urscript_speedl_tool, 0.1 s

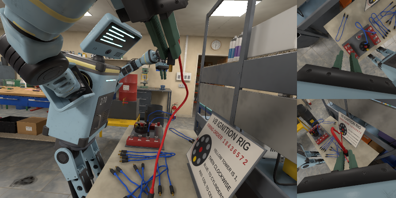R 36 -46 277, 42 71 57, 80 0 -59, 13. L 125 14 1197, 15 96 -22, -82 0 -58, 21. Base. Camera 455, 1 16 99, 100 -5 0

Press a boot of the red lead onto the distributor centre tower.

speedl(in_tool([0.000, 0.000, 0.000, 0.00, 0.00, 0.00]), a=5) # right
rq_move(254) # right
speedl(in_tool([0.000, 0.000, 0.000, 0.00, 0.00, 0.00]), a=5) # left
rq_move(206) # left
set_base([0.000, 0.000, 0.00])
